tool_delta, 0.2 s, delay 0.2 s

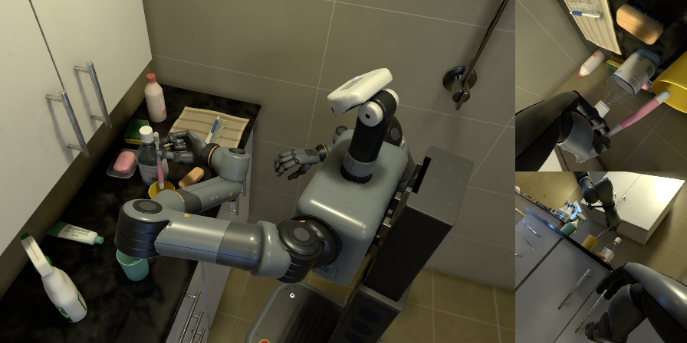R 153 1132 967, -65 74 -18, -71 -67 -20, 49, tips 17 14 123, 27 79 125, 6 80 125, -16 80 121. L -226 822 773, -99 0 -12, 12 -22 -97, 1, tips 16 -36 124, 24 -54 125, 6 -54 124, -13 -41 58. Base. Camera 1893, 4 76 65, 100 -5 0

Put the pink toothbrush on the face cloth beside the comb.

R500500500500500500501t500500500i500500500r500500500 L480502500500500500499t502489496i499508497m500505498r500499498
